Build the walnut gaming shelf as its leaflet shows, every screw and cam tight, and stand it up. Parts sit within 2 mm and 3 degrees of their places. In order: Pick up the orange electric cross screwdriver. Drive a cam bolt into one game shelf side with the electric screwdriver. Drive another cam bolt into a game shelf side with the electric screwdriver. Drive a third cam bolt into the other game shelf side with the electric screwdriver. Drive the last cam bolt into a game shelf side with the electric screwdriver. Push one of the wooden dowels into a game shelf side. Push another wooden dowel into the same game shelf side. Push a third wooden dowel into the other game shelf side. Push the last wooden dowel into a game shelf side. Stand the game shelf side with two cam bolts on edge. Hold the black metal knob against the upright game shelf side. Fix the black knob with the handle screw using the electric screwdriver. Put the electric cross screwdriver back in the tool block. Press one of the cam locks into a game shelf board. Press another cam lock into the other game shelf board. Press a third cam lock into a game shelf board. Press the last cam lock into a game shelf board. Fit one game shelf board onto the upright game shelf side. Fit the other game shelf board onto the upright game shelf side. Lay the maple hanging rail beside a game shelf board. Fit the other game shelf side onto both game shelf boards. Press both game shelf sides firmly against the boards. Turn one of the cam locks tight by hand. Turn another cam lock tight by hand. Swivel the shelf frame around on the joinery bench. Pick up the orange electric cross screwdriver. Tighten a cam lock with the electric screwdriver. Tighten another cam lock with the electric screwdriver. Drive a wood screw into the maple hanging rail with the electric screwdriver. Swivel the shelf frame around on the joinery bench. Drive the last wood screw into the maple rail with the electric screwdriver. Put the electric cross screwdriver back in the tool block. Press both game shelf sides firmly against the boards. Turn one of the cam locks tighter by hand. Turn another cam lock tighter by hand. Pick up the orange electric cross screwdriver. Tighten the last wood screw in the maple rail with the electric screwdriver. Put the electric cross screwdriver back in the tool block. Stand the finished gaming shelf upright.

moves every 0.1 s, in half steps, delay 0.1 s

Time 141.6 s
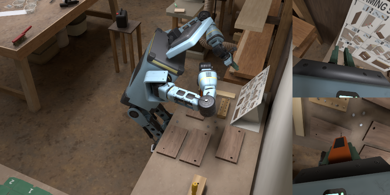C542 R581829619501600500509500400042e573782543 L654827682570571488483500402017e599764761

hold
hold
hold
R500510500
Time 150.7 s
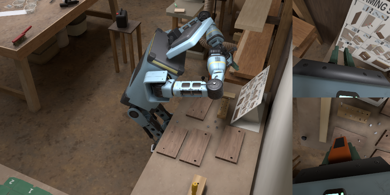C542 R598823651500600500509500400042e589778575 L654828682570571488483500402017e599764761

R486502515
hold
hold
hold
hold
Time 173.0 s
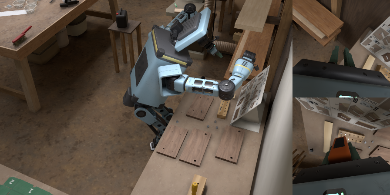C542 R644825640480598506508507401042e607785579 L632827725571571506508500400017e575763793

R504508499
R498504500
hold
R500502502
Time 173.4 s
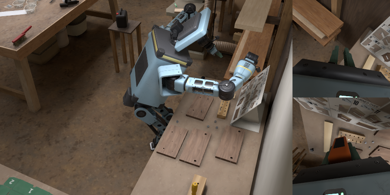C542 R645826640479597506508508401042e607786579 L632827725571571506508500400017e575763793

R500504502
R498506501
R498506500
R498506500
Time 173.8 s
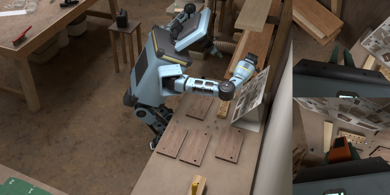C542 R644827640479597506508508401042e607787579 L632827725571571506508500400017e575763793

R498506501
hold
hold
hold
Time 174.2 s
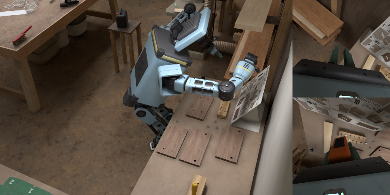C542 R644828641479598506508508401042e607787579 L632827725571571506508500400017e575763793

hold
hold
hold
hold
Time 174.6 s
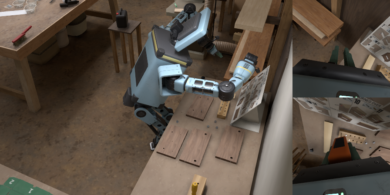C542 R644828641479597507508508401042e607787579 L632827725571571506508500400017e575763793

hold
R498504500
hold
hold
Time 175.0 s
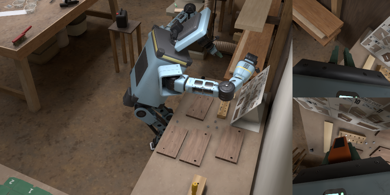C542 R644828641479598507508509401042e607787579 L632827725571571506508500400017e575763793

hold
hold
hold
hold
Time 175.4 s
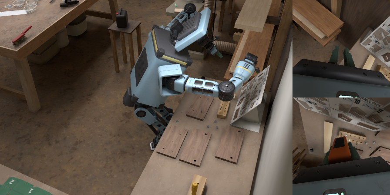C542 R644828641479598507508509401042e607787579 L632827725571571506508500400017e575763793

R498504500498500500500
R496504501499500498500
R492504500499500496500
R489504501497500495500
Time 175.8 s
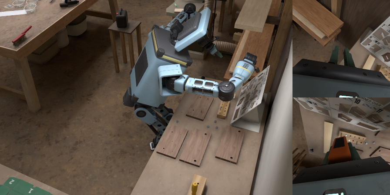C542 R644828641481598506508508401042e607787579 L632827725571571506508500400017e575763793

R489504501497500495500
R489504501497500495500e496494493
R489504501497500495500e496494493
R489504503499500496500e498496493
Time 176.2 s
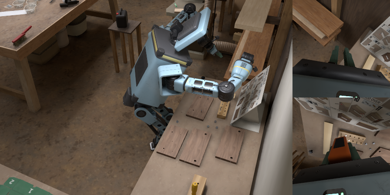C542 R642827641485599505509506401042e606786577 L632827725571571506508500400017e575763793

R489504503499500496500
R489504501499500498500
R489504503499500498500
R489504503499500496500
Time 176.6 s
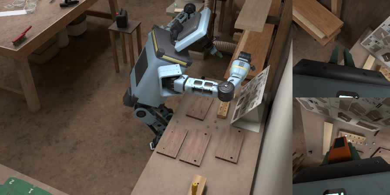C542 R639827642489599503509504400042e605785576 L632827725571571506508500400017e574763793

R489504503499502496500
R491506502499502496500
R491506502500500494500
R491504504498500493500
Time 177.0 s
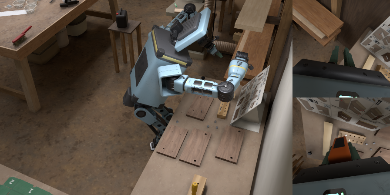C542 R637827642494600502509502400042e605785574 L632827725571571506508500400017e575763793

R491504504497500495500
R489504503499500496500
R489504501499500496500
R491504502499500496500
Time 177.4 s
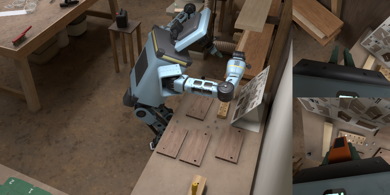C542 R635827643498600500509501400042e605784574 L632827726571571506508500400017e575763793

R496504501
R496504501500500498500
hold
hold
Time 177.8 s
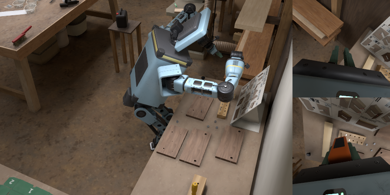C542 R634827643500600500509500400042e604784574 L632827725571571506508500400017e575763793

hold
hold
hold
hold
